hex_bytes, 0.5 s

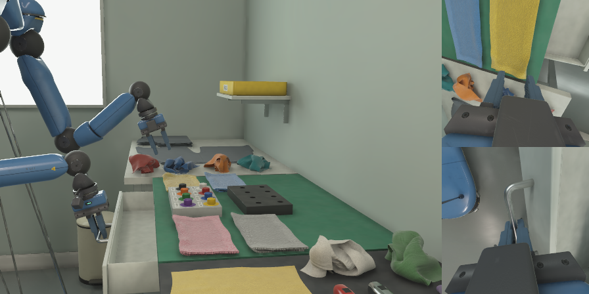R -349 458 1247, 26 96 6, 95 -26 17, 10. L -214 258 1608, 35 94 3, -93 35 -9, 40. Base. Camera 1181, 0 15 99, 100 -1 0

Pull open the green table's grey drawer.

8085F377B90F8017FEFFF80080080080080080093F800800800
